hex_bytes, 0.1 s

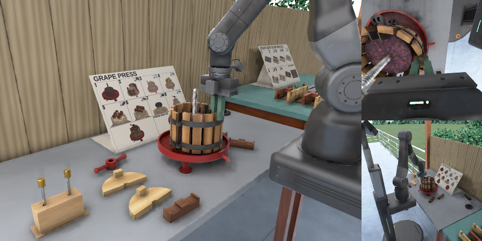R 118 259 772, 0 100 0, 70 0 -71, 11. Base. Camera 440, 1 34 94, 100 -2 0

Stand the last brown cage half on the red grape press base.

800800800800800800FFF800800800
